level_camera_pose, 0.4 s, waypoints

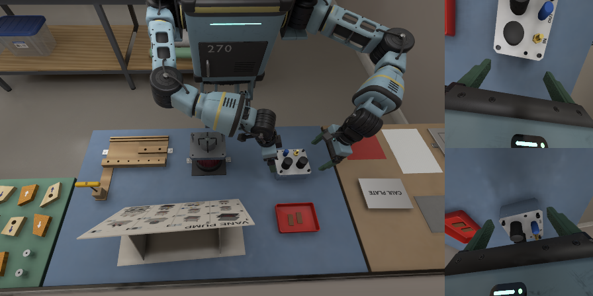R 197 727 410, 31 95 1, -3 0 100, 103. L 381 729 420, -30 95 0, -3 -1 100, 104. Base. Camera 1643, 2 85 52, 100 -2 0
R549682352531595501497500600103 L595682355470595500497499600104 B500500500

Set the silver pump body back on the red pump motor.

R553699352531595500494501600104 L592699354470595499494499600104
